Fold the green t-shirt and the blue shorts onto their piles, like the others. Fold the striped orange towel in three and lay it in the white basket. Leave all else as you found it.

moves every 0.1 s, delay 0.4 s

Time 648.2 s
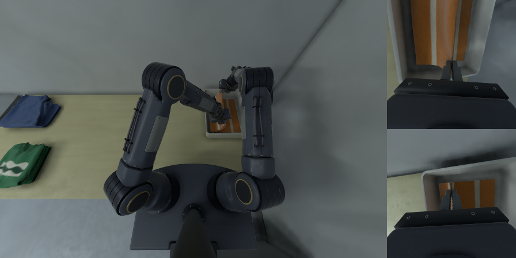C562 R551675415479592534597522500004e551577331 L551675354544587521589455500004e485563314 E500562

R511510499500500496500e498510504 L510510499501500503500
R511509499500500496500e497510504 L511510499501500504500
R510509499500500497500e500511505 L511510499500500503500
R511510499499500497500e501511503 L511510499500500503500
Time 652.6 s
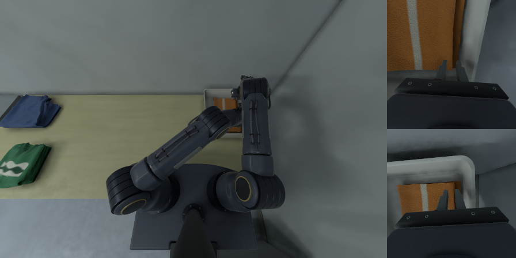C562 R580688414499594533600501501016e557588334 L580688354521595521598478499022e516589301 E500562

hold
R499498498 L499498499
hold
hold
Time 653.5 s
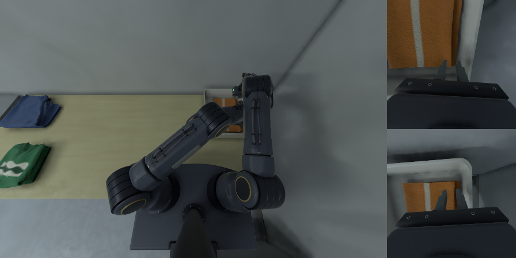C562 R580687414499595532600501502022e557587334 L579687354522595521598478499022e515587301 E500562

R501467487500497501500 L475468494501503496500
R501469485500497501504 L472471494501503496504
R501471484499496501500e502477488 L469473494501504497500
R502472483499495501505e502479488 L467475494501505499505
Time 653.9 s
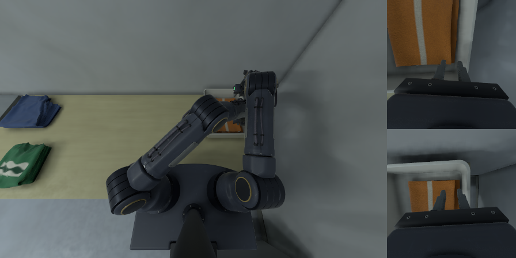C562 R581677412496594533600502505031e558579331 L575677353528594521596473495031e509575301 E500562

R503475481499493500500 L464478494502508502500
R504479479499492499504 L462482495502510503504e467478505
R505483479498491499500 L461485496502510504500e466481505
R506484479498492499504 L459487497502509504504
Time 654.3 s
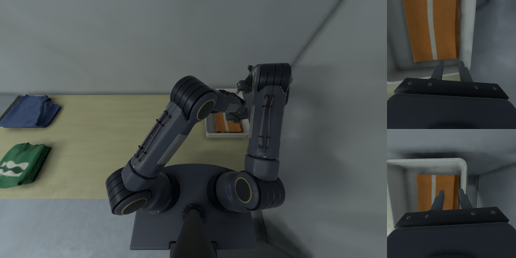C562 R581665406493594532599504510040e559568325 L563665351533592521594469489040e497560302 E500562

R507486478499493499500 L460489496502508503500
R507486476499494499503 L459489496501507503503
R506487476499494499500 L458489496501507503500
R506487477499494499503 L459490497501507503503
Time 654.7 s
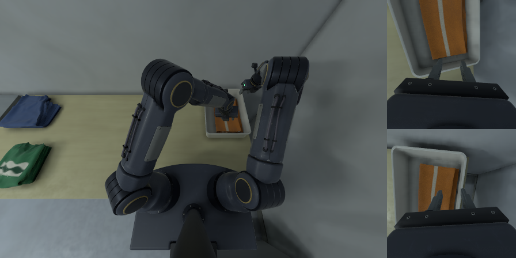C562 R584658397490595529598503522048e562560319 L547659349531593520593474475048e483551302 E500562

R507487477499494499500 L458491497502506503500
R507488477498495500500 L459491497502506503503
R508489476498495500500 L458491497501506502500
R507489477499495499505 L459492497501506502500
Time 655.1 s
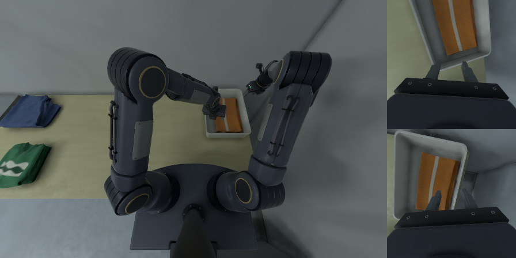C562 R587652388489596527595502531054e566552312 L530654348530594518591478465054e469544302 E500562

R507489477499495499500 L457492497501506502500
R506489477499495499503 L459491496501505502505
R507489477499495500500 L459492497501505502500
R508489477499496500500 L459492497501505503500
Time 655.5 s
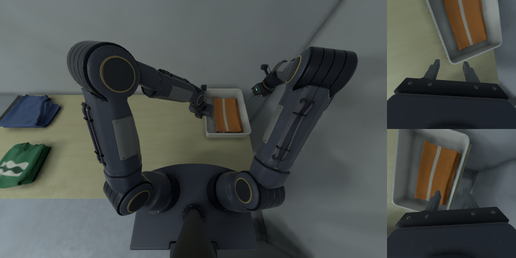C562 R591648379488596525593502538059e569547306 L513651348528594518588482456057e455540299 E500562

R508489476499496499500 L458492497501505503500
R507490477499496499503 L460492497501505502504
R505491481499496500500e501493489 L467495497501504501500
R505494486499497500500 L476496498501503501500
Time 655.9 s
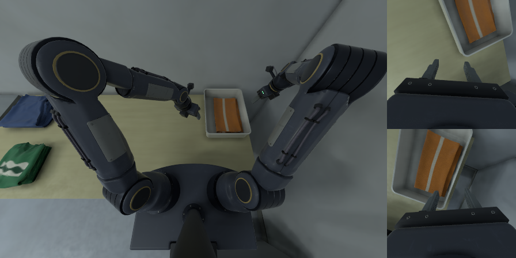C562 R594644369487596523590502544062e572543298 L496648347527595517585485449062e442538295 E500562

R502496493 L487498499
L495499499
hold
L500499499
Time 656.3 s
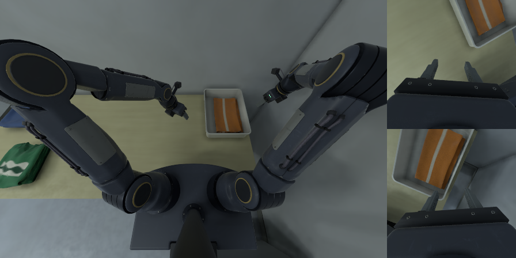C562 R596640362486597521587502549065e573540293 L483646346526595517582488444066e433536290 E500562

hold
hold
hold
hold
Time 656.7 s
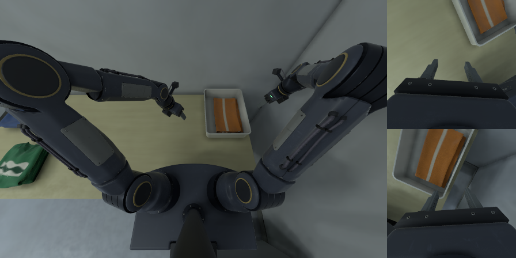C562 R597640361486597520587502549065e573539293 L481645346525595517582488444066e432536289 E500562

hold
hold
hold
hold
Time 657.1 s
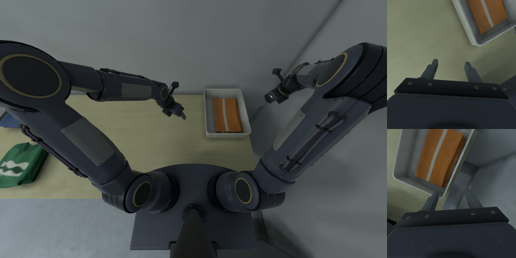C562 R597640361486597520587502549065e573539293 L481645346525595517582488444066e432536289 E500562

hold
hold
hold
hold
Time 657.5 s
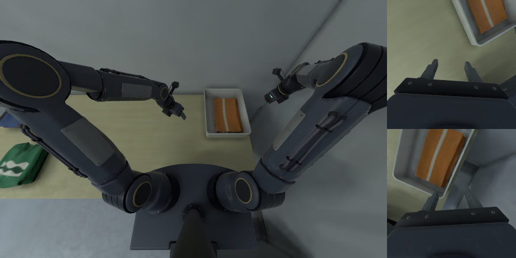C562 R597640361486597520587502549065e573539293 L481645346525595517582488444066e432536289 E500562

done
